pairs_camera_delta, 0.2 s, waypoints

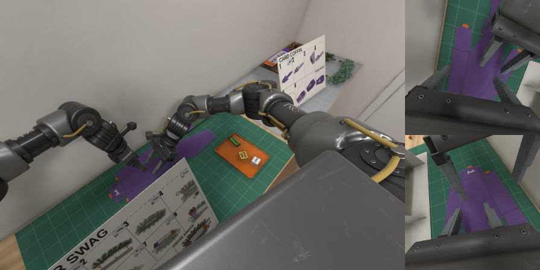R -202 125 717, -56 78 28, -62 -61 49, 50. L -262 100 704, 18 49 85, 73 51 -45, 100. Base. Head -31 51. Camera 1548, 0 -63 -78

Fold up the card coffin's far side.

R: position x=-1 y=+0 z=-1 | L: position x=+1 y=+11 z=+17 rotation rx=-0.3 ry=+0.1 rz=+0.1 | base forward=+0 left=+0 turn_left=+0.0
